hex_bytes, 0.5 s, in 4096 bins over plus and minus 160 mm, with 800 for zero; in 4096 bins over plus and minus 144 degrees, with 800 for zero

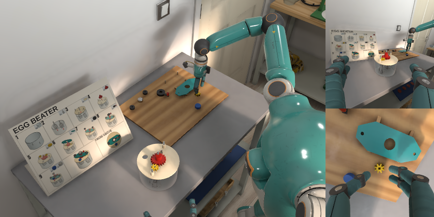R 171 1109 1215, 0 100 0, 33 0 94, 39, tips 0 -28 145, 12 27 146, -12 27 146. L 23 972 504, -33 7 94, 94 0 33, 126, tips 0 75 145, 12 -74 147, -12 -74 147. Base. Camera 1170, 0 72 70, 100 0 0

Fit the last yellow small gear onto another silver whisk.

7FB7FF882800800800B22800800800800800800800800800800800800800800800000800800800800800800800800800800800800
